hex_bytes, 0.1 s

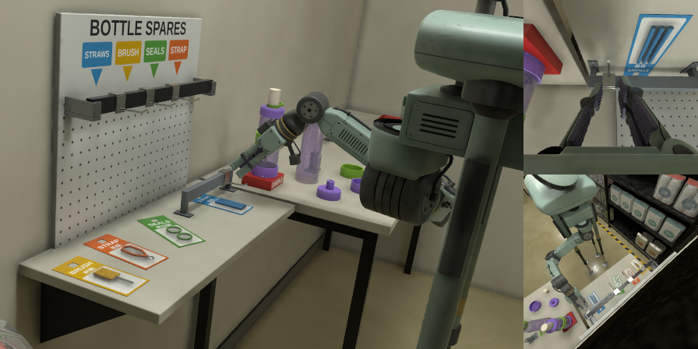R 5 419 1433, -61 75 25, -38 0 -93, 26. Base. Camera 508, 4 29 96, 99 -13 0

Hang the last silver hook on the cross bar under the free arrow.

7F67FD8028017FD815C86800800800
